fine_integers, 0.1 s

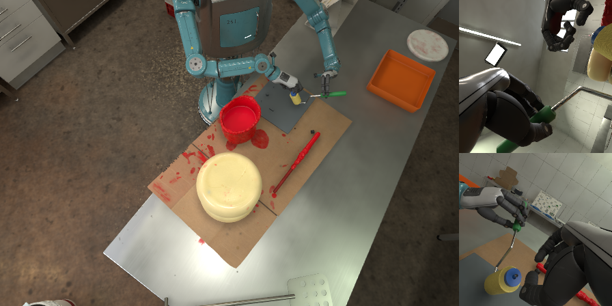R 510 137 147, 13 39 -91, 75 56 35, 8, tips 17 30 106, 18 64 108, 7 43 72. L 578 282 146, 88 -39 -27, -3 52 -85, 16, tips 16 -29 124, 23 -59 125, 4 -60 125. Base. Camera 1071 -425 1160, -33 15 -93, 34 94 4
51017,13748,14727,-12920,-27328,-6497,842,1702,3043,10621,1756,6443,10754,667,4328,7239,57755,28215,14643,-6485,18613,-10202,1599,1577,-2850,12437,2251,-5907,12483,443,-5992,12472,0,0,0

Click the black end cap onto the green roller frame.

52644,13814,14894,-11645,-29017,-5837,1326,1711,2655,10716,1704,6665,10749,571,4328,7397,54899,29356,15053,-7566,17976,-9379,108,1791,-5065,11734,2101,-4668,12002,460,-5202,12122,-11,4,4
